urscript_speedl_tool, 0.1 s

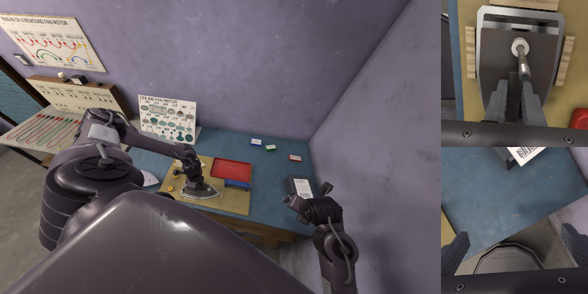R 306 601 169, 20 94 28, 81 0 -59, 110. L -130 776 340, 0 100 0, 21 0 98, 16. Head 36 51. Camera 837, 0 78 63, 100 0 0

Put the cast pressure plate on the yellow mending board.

speedl(in_tool([0.000, 0.000, 0.000, 0.00, 0.00, 0.00]), a=5) # right
rq_move(0) # right
speedl(in_tool([-0.001, -0.003, -0.147, 0.00, 0.00, 0.00]), a=5) # left
rq_move(255) # left
set_head([0.00, 0.00])
